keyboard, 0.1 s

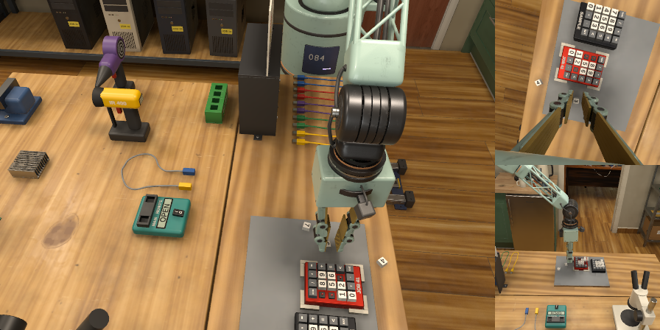R 175 716 431, 0 100 -2, -100 0 0, 24. Base. Camera 790, 0 75 67, 100 0 0

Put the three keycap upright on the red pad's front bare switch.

> f8 w5
